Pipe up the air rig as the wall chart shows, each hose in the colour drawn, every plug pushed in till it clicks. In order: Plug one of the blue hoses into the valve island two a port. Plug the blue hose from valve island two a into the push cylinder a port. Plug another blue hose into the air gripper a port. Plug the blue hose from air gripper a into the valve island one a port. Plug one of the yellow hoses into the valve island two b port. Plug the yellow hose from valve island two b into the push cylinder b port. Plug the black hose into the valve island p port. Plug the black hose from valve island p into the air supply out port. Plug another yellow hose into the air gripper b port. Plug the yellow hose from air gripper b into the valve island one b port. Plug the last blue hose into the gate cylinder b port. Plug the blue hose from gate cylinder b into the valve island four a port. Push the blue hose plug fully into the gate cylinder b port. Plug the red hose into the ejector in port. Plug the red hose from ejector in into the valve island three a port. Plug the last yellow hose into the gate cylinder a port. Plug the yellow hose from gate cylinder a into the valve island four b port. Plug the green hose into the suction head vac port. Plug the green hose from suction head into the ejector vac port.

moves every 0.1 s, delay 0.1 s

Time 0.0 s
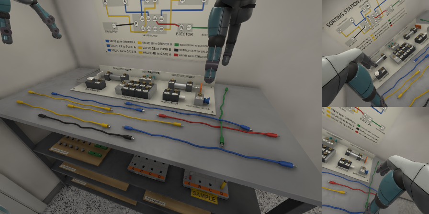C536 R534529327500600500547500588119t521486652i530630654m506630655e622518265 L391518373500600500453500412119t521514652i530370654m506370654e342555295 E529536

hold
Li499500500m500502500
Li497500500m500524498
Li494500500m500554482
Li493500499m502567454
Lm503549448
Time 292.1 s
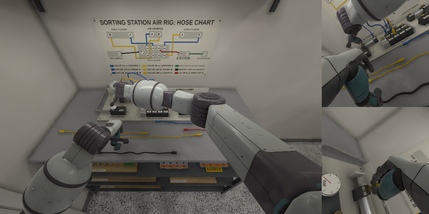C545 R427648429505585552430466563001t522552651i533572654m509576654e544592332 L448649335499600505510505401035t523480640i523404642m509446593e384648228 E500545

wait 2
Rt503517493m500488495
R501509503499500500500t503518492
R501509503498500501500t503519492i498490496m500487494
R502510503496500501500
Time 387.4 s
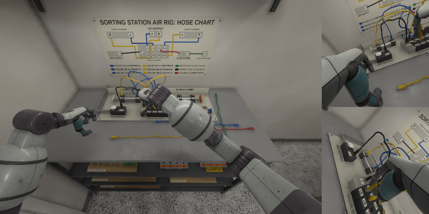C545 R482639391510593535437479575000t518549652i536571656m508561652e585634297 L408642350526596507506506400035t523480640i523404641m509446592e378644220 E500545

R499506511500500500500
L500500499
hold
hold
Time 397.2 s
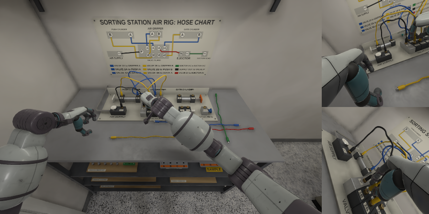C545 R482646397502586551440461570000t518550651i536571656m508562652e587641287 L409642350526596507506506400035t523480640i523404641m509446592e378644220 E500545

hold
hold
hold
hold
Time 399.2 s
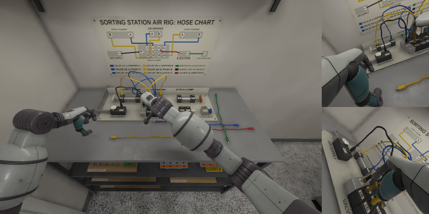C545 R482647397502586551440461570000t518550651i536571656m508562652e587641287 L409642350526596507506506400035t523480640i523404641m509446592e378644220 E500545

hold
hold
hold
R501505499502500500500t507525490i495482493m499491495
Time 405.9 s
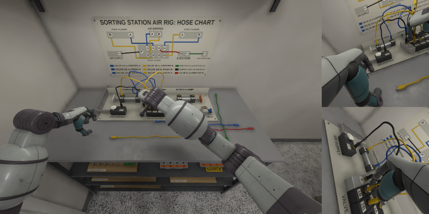C545 R481646398516591539435480574000t521547653i534572655m508558652e582634299 L409642350526596507506506400035t523480640i523404641m509446592e378644220 E500545

Ri497486495m499494497
Rt503523492
Rt503524491
Ri497485495m499494497
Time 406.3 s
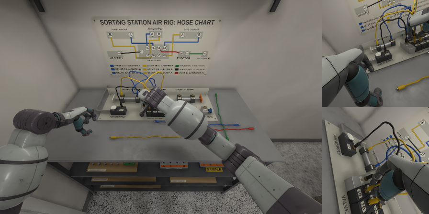C545 R481646398516591539435480574000t520547653i534572655m508558652e582634299 L409642350526596507506506400035t523480640i523404641m509446592e378644220 E500545

Rt504523491i497486495
Rt503514495i498491497m500501499
Rt501500499i499500499m501513502
Rt501493500i499504499m501514501
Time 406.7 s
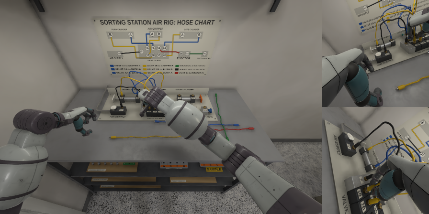C545 R481646398516591539435480574000t520547653i535572656m508559652e582634299 L409642350526596507506506400035t523480640i523404641m509446592e378644220 E500545

Rt501492500i499504499m501515502
Rt501493500i499504499
Rt500497501i500502500
hold
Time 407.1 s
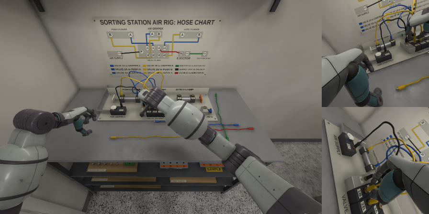C545 R481646398516591539435480574016t521539653i533576654m509575654e582634299 L409642350526596507506506400035t523480640i523404641m509446592e378644220 E500545

hold
Rt500501500i500499500
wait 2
R501500500
R502500502
R503500503
hold
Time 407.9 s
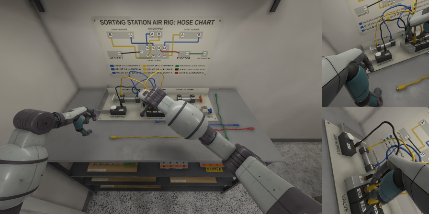C545 R481646398516591539435480574016t521539653i533576654m509576654e582634299 L409642350526596507506506400035t523480640i523404641m509446592e378644220 E500545

hold
R500500500
Rm500501501
hold
Rt500502500i500499500m500499500
Rt500506500i500496500m500495500
Ri500496500m500494500
Rt500505500i500495500m500495500
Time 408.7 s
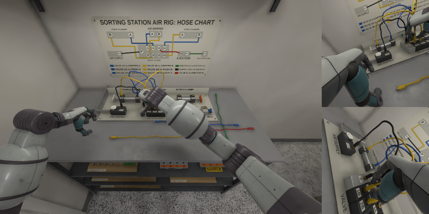C545 R482646399516591539435480574013t521541653i534575654m509575655e582634299 L409642350526596507506506400035t523480640i523404641m509446592e378644220 E500545

Rt500505500i500501500m500494500
Rt500500499m500494500
Rm500494500
Rm500494500
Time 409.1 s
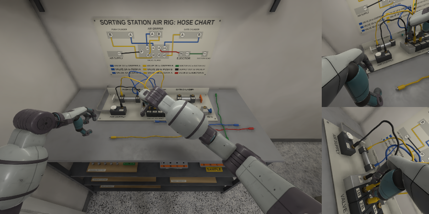C545 R482646399516591539435480574005t521546654i534575655m509568655e582634299 L409642350526596507506506400035t523480640i523404641m509446592e378644220 E500545

Ri500499500m500499499
Rt501510497i499494498m500496497
Rt502521493i498489496m499493494
Rt504528489i498486494m498489493
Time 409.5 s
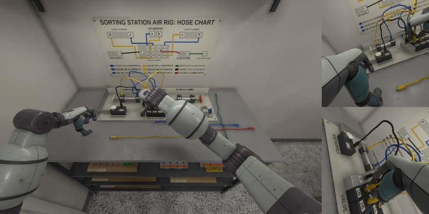C545 R482646399516591539435480574003t521545652i534574655m509563654e582634299 L409642350526596507506506400035t523480640i523404641m509446592e378644220 E500545

Rt504525490i498486495m499491495
hold
Ri497485495
hold
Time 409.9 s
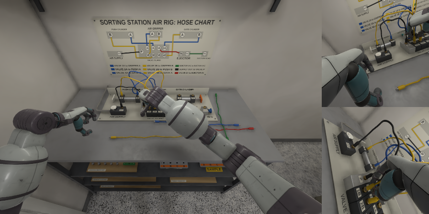C545 R482646399516591539435480574000t521550652i534574654m509560652e582634299 L409642350526596507506506400035t523480640i523404641m509446592e378644220 E500545

Rm498492496
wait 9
Ri497484494
hold
hold
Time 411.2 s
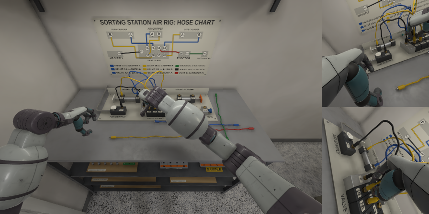C545 R482646399516591539435480574000t521550652i535574655m509559652e582634299 L409642350526596507506506400035t523480640i523404641m509446592e378644220 E500545

R502501498504500505500t504525490i496483494m499491495
R504502496507500508500t505527489
R504505495506500507500t504528488i496484494m498490495
R502508497503500504500t504529488i496483494
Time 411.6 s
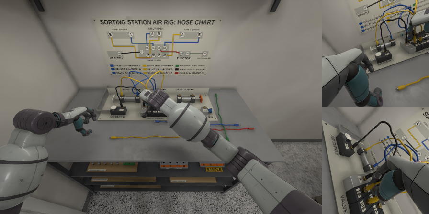C545 R482646398511590543437473573000t522550652i535574655m510559652e585636295 L409642350526596507506505400035t523480640i523404641m509446592e378644220 E500545

R501510500501500503500
R501512501
R501514501499500501500
R501516500499500501500
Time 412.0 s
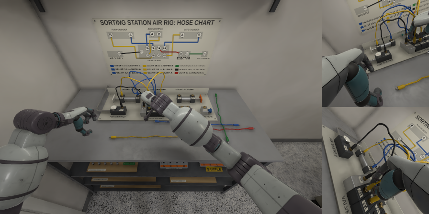C545 R483647398506589546438467571000t520551652i534575655m508560652e587638292 L409642350526596507506506400035t523480640i523404641m509446592e378644221 E500545

hold
R499507499i498483493m499488493
hold
hold
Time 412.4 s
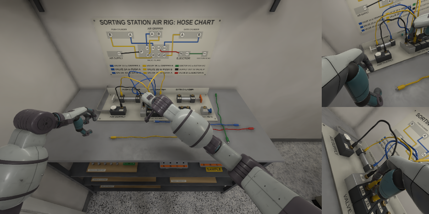C545 R483650398505589546439467572000t521554651i533572655m507561653e587639290 L409642350526596507506505400035t523480640i523404641m509446592e378644220 E500545

Rm502490495
hold
Ri496483494
hold
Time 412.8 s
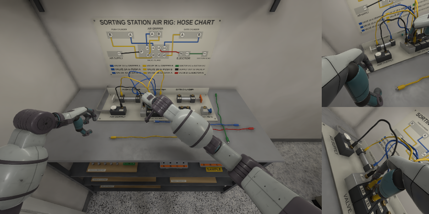C545 R483650398506589546439467572000t521559649i535573654m505556651e587639290 L409642350526596507506505400035t523480640i523404641m509446592e377644220 E500545

hold
Rm502493496
Rt504517491
R497500499t502508495i498488495m503499498
R497498502t501491501i500498498m503510501
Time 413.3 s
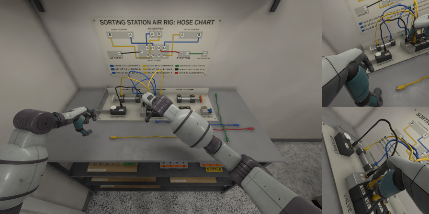C545 R483651399506589546439467572000t521560649i533573655m505556651e587639290 L409642350526596507506506400035t523480640i523404641m509446592e377644220 E500545

Rt500479504i500505500m503516502
R497498500500499500500t499479505i501507501m501517503
Ri501508501m502522504
Rt499492501i500503500m501511502
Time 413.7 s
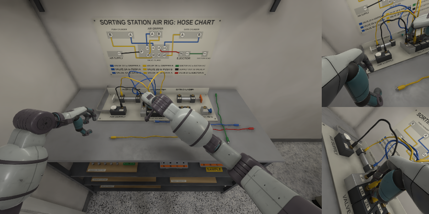C545 R483650399506589545438467572013t522541653i534577655m508572653e587639291 L409642350526596507506506400035t523480640i523404641m509446592e378644220 E500545

R500500500
R500500500t499497500i500499500
R499498500499500499500
R497496499498500497500
R496493500497500495500m500500501e496491514
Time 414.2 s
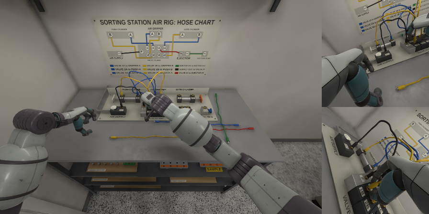C545 R483650399506589545438468572022t522537653i534579654m509580654e586639291 L409642350526596507506506400035t523480640i523404641m509446592e378644220 E500545

R496492499496500494500
R496491500495500494500t500501500m500499500
R497491500495500494500
R498493500
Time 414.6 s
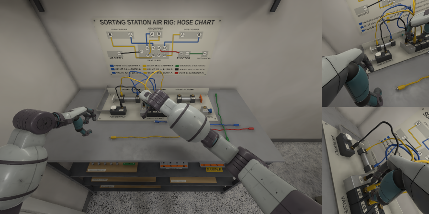C545 R481646398513590541436476573023t521536653i534579654m509580655e584635297 L409642350526596507506506400035t523480640i523404641m509446592e378644220 E500545

Rm500499500
hold
hold
hold
R502501500m500499500
